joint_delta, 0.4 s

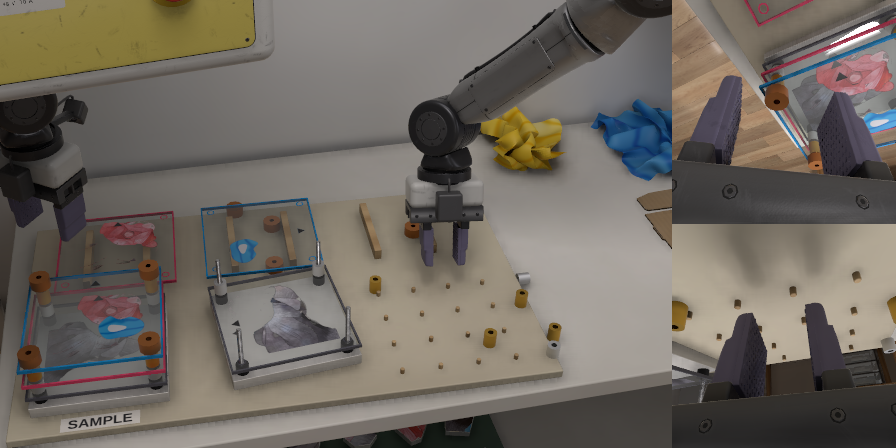R joints -35 70 -34 114 50 -55 53, 57 -406 863, -34 10 -94, -27 -96 0, 31. L joints 15 31 -80 133 21 -104 42, 164 76 966, 0 -1 -100, -70 -71 1, 56. Torso joints 634. Base. Camera -801 46 1628, 76 -26 -60, -33 -94 0

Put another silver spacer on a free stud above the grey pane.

R453517567329999548377500 B500500500
